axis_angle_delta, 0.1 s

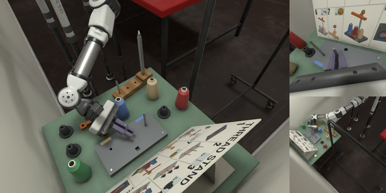R 888 -372 845, 78 33 -52, 39 -92 0, 7. Base. Camera 1135 -504 1379, -46 41 -79, 72 69 -7

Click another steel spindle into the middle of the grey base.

position: 0.0 0.0 0.3; rotation: -0.25 0.97 -0.09 0.4; gripper: 0.0
base: 0.0 0.0 0.0
